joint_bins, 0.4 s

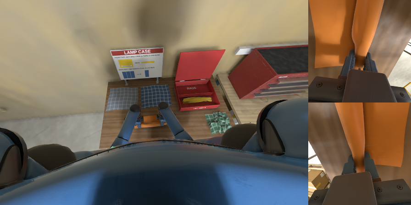R joints -20 -2 87 6 -99 -70, 336 -100 32, -27 1 -96, 96 0 -27, 24. L joints -21 -2 87 5 -99 -69, 337 98 32, -26 0 -96, -96 0 26, 24. Torso joints 833. Base. Head -6 63. Camera 93 -6 919, 45 -5 -89, -10 -99 0

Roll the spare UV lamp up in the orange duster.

138 163 69 141 98 120 43 139 164 68 143 97 118 45 128 128 128 128 128 128
